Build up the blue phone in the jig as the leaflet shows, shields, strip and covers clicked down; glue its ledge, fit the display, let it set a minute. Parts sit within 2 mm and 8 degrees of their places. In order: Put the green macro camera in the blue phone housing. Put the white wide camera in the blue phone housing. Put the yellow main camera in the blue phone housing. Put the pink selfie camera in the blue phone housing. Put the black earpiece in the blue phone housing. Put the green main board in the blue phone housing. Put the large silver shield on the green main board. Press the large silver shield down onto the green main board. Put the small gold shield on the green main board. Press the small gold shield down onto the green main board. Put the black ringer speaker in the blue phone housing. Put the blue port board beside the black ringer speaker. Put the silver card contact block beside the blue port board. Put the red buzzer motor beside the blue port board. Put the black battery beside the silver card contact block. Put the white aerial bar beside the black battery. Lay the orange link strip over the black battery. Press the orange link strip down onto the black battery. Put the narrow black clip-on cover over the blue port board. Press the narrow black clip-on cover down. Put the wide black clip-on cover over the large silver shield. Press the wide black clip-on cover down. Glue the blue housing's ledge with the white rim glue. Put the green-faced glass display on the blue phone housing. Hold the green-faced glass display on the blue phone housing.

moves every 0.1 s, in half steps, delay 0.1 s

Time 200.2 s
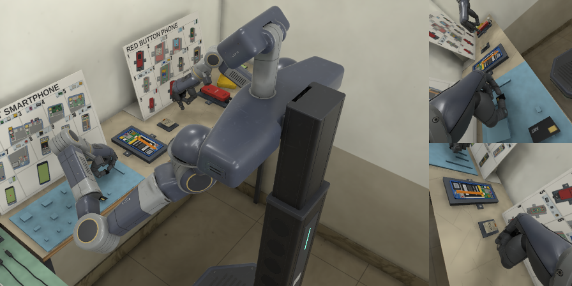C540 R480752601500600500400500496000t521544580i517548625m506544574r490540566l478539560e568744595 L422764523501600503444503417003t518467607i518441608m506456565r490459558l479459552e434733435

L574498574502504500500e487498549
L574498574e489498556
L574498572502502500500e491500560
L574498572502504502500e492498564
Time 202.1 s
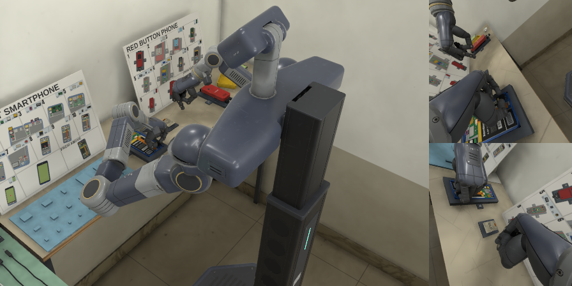C540 R480752601500600500400500496000t521544580i517548625m506544574r490540566l478539560e568744595 L459766561501600504439504421003t518467607i518441608m506456565r490459558l479459552e431733466

hold
hold
L501502496500502502500
L501506496
hold
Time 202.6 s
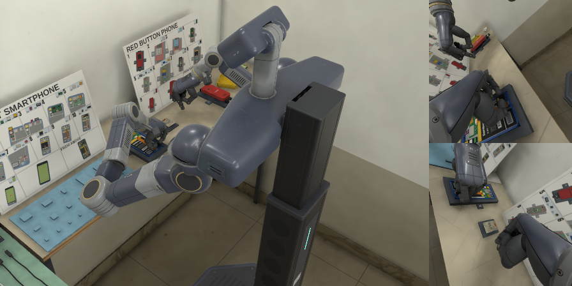C540 R480752602500600500400500496000t521544580i517548625m506544574r490540566l478539560e568744595 L459767561500600504438503421003t518467607i518441608m506456565r490459558l479459552e431733465

Li500503499r500499499
Lt500499500i500501500r500499500
Lt500501500i500499500r500501500
Lt500503501i500498500r500501500
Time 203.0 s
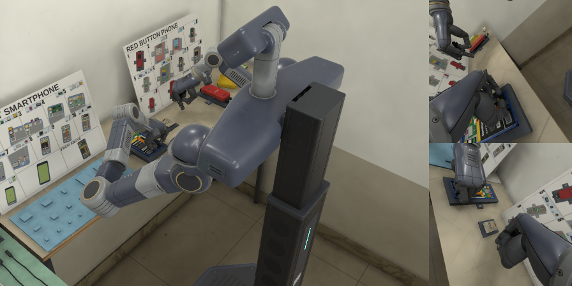C540 R480752601500600500400500496000t521544580i517548625m506544574r490540566l478539560e568744595 L459767561500600504438503421003t518467607i518441608m506456565r490458557l479459552e431733465

L502500498t500504500i500497499
Lt500502500i499496500m500501503r500500502l500501502
Lm500501506r500500504l501502503
Lt500500499m500501507r500501503l500501505
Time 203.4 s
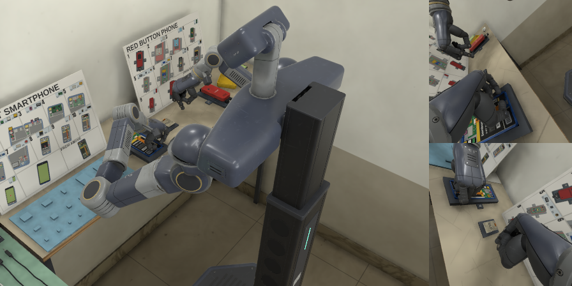C540 R480752601500600500400500496000t521544580i517548625m506544574r490540566l478539560e568744595 L459767561500600504439503421008t518470607i518438607m506456565r490459558l479459553e431734465

L500498498t500501499i500498500m500500506r500500502
L500490498m500500502r500500502l500500503
R499500496 L499480496500498500500t500504500i500496500m500500502r500500502
R491502479 L491482481500488502500t499512502i499489500r500500502l500500502
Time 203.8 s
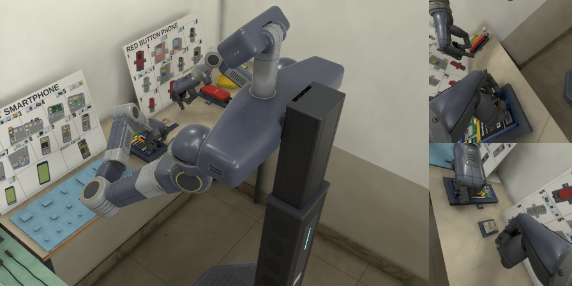C540 R480752601500600500400500496000t521544580i517548625m506544574r490540566l478539560e568744595 L458767561500600504439503421009t518470606i518435608m506457573r490459562l478461558e431733465

R479506459 L480490465501474506500t497513501i498488500r500500502
R466510436 L475496455501468506500t498509501r500500502e499506443
R457514420 L475498453501466506500t499504499r500500502
R454516414 L473498454501464508500
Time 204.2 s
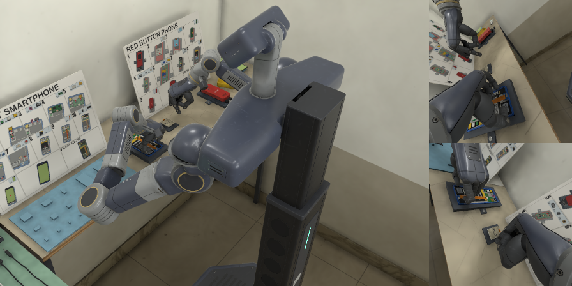C540 R475754594500600500400500496000t521544580i517548625m506544574r490540566l478539560e565745594 L455764555497600504452502412027t515483607i516423608m506457574r490460564l478461559e431734457

R454516414 L473498454501464508500
R455514416e451502497 L475498453501466508500
R457514418e451498497 L475500453499466508500
R466510435 L473500454499464508500
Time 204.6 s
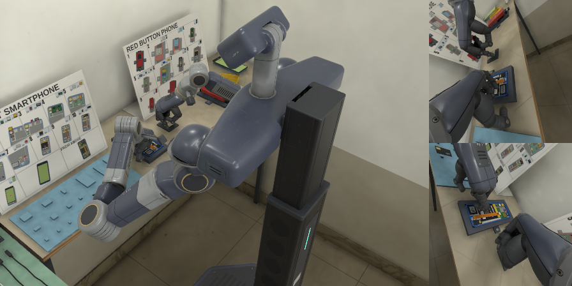C540 R465757575500600500400500496000t521544580i517548625m506544574r490540566l478539560e555747592 L448764545490599504477501403029t516484607i516422608m506457574r490460566l478461559e434737445

R477508453 L473500454499464508500
R490504475 L475500453499464508500
R499500492 L475500455499466508500e519510467
L475498455499466508500e516508471
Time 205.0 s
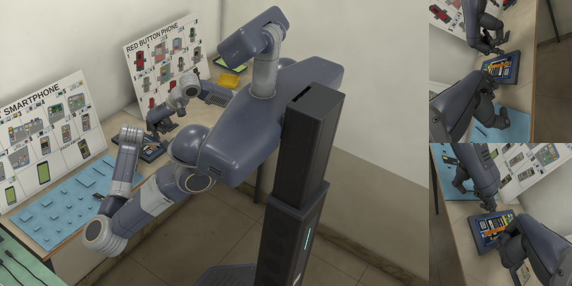C540 R459759565500600500400500496000t521544580i517548625m506544574r490540566l478539560e548747591 L441764533483599500507501400029t516484607i516422608m506457574r490460566l478461559e440741435

L473498456497464509500e515508477
L473500456495464507500
L473500456495464507500
L473500456495466507500
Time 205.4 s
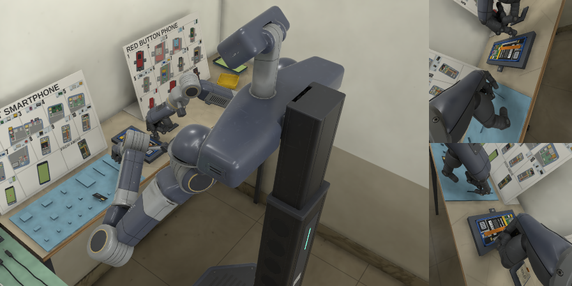C540 R459759565500600500400500496000t521544580i517548625m506544574r490540566l478539560e548747591 L435764524479598494530500405029t516484607i516422608m506457574r490460566l478461559e442742431

L473498456495466507500
L473500456493464505500
L473500456493464505500
L473500458495464507500e500498498
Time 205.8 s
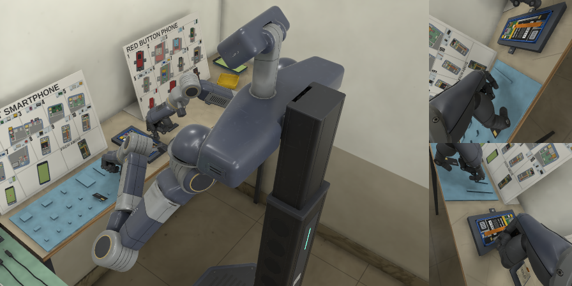C540 R459759565500600500400500496000t521544580i517548625m506544574r490540566l478539560e548747591 L429764514478596484555499416029t516484607i516422608m506457574r490460566l478461559e445744429

L473500458495464507500
L471500456493466507500
L471500456493466505500
L473500460495468505500
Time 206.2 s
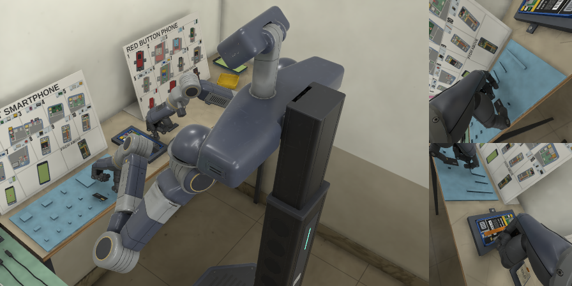C540 R459759565500600500400500496000t521544580i517548625m506544574r490540566l478539560e548747591 L423764505479594475575499434029t516484607i516422608m506457574r490460566l478461559e446744428

L478500465495472505500
L488498478497482505500
L497498492
hold
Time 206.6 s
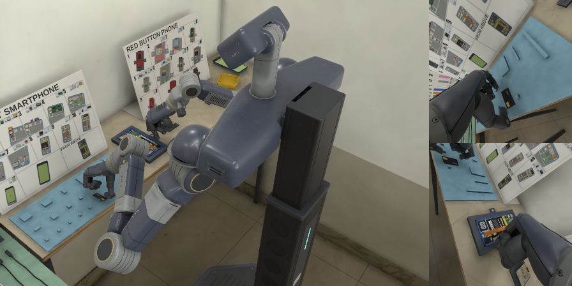C540 R459759565500600500400500496000t521544580i517548625m506544574r490540566l478539560e548747591 L418764497482593468587500451029t516484607i516422608m506457574r490460566l478461559e447745428

hold
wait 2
L504500501
hold
hold
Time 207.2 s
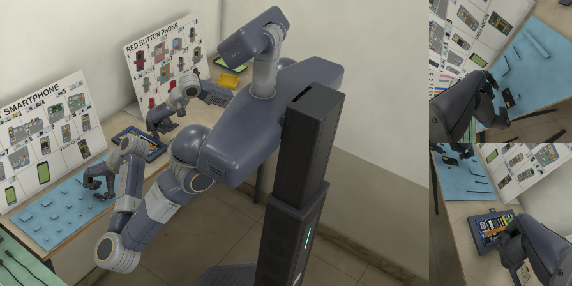C540 R459759565500600500400500496000t521544580i517548625m506544574r490540566l478539560e548747591 L418764497482593468587500450029t516484607i516422608m506457574r490460566l478461559e446745428

hold
R502508490 L502510502502500498500
R503516481 L503520506501500496500
R502516486 L505520503
R501512494 L505516503
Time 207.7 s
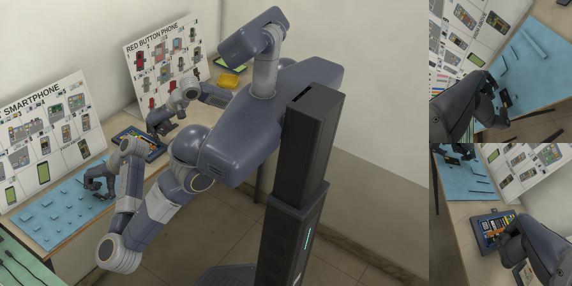C540 R459761563500600500400500496000t521544580i517548625m506544574r490540566l478539560e548748590 L418767498483593468587498450029t516484607i516422608m506457574r490460566l478461559e447746428

R502510500 L502512502
L502508500
R502502500 L502504500502500500500
hold
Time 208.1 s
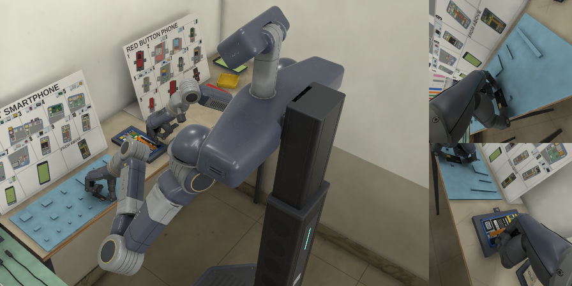C540 R459763562500600500400500496000t521544580i517548625m506544574r490540566l478539560e549749589 L419770498484593468587498450029t516484607i516422608m506457574r490460566l478461559e449747428

hold
Lt501496500i501504500
Lt501495500i501505500
Li501505500
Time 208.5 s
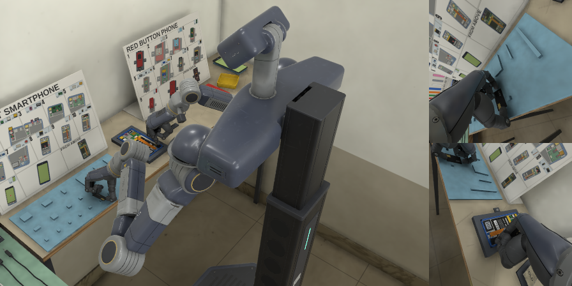C540 R459763562500600500400500496000t521544580i517548624m506544574r490540566l478539560e549749589 L419770499484594469587499450026t516482607i516424608m506457574r490460566l478461559e449747427

Lt500500499i500501500
Lt500498499i500503499m500499499r500500499l501500499
Ri500499500 Lt500497499i500504498m500500497r500500497l501500497
L502498498
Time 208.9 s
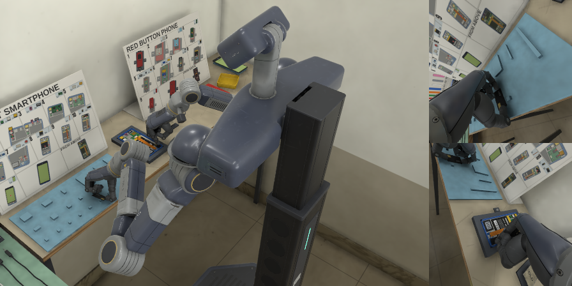C540 R459763562500600500400500496000t521544580i517548624m506544574r490540566l478539560e549749589 L419770499484594469587499450025t516481606i516425608m506457573r490460565l479461559e449747427

Ri500501500 L502494498t500496499m500500497r500500497e492492501
R502500498i500501500 L502488500i501504499m500500497r500500497l500500498
R502506498 L502484500m500500497l500500498
R502510498 L502482500m500500497r500500497l500500498
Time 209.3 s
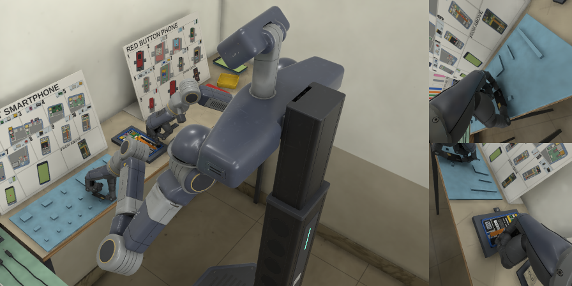C540 R459764562500600500400500496000t521544580i518546624m506544574r490540566l478539560e549749589 L419768498484594469587498451025t517481607i516425608m506457569r490460561l479460556e448746427

R504516497 L502486500m500500497l500499498
R504520499i500501501
R504520499 Li500505499m500499498r499499498l500499498
R506518497i499503501
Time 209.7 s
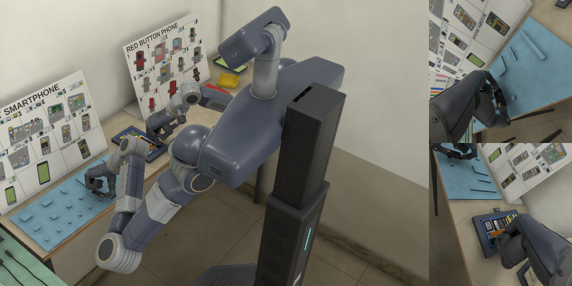C540 R459764562498600500400498496000t521544580i518545624m506544574r490540566l478539560e550750588 L419766498484594469587499450025t517481607i517425608m506457566r491460559l479460554e447746428

R506510497i499504501
R506502497 Lm500500499r500498499
R506502497
Ri499503501
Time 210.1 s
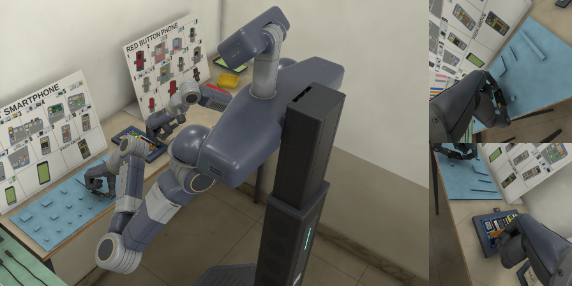C540 R459764562500600500400500496000t521544580i517547624m506544574r490540566l478539560e549750589 L419766498484594469587498450026t517481607i516425608m506456565r490458557l478459552e447746428

hold
hold
R502492500i500501501 L505492517502512500500
R502480502 L509484535504526497500
